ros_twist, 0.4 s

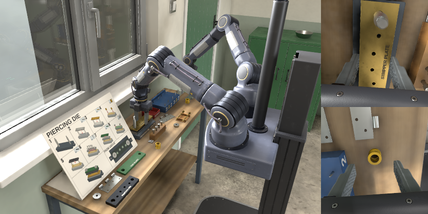R 468 -430 72, 0 0 -100, -100 1 0, 61. L 563 -2 61, 0 0 -100, -100 1 0, 48. Base. Camera -135 1178 862, 39 -79 -46, -89 -45 1

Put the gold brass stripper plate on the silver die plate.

right_twist: {linear: {x: 0.000, y: 0.000, z: 0.000}, angular: {x: 0.00, y: 0.00, z: 0.00}}
right_gripper: {position: 0.061}
left_twist: {linear: {x: -0.001, y: 0.000, z: -0.021}, angular: {x: 0.00, y: 0.00, z: 0.00}}
left_gripper: {position: 0.061}
cmd_vel: {linear: {x: 0.000, y: 0.000}, angular: {z: 0.000}}
